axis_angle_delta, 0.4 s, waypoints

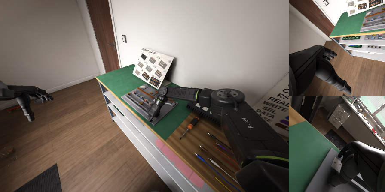R 513 -125 6, 0 0 -100, -57 82 -1, 23, tips 14 14 90, 14 64 91, 5 37 62, -8 34 55, -18 33 50. L 425 332 282, 0 0 -100, -100 0 0, 81, tips 13 10 103, 18 -89 104, 3 -90 105, -11 -90 102, -24 -88 86. Base. Camera 137 -10 543, 75 -10 -65, -13 -99 0

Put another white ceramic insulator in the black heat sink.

right position: 0.0 0.0 -0.1; rotation: -0.81 -0.57 0.14 0.1; gripper: 1.6; thumb: 0.0 0.5 0.0; index: 0.0 -0.5 0.1; middle: 0.0 0.0 0.0; ring: 0.0 0.0 0.0; little: 0.0 0.0 0.0
left position: 0.0 0.0 0.0
base: 0.0 0.0 0.0
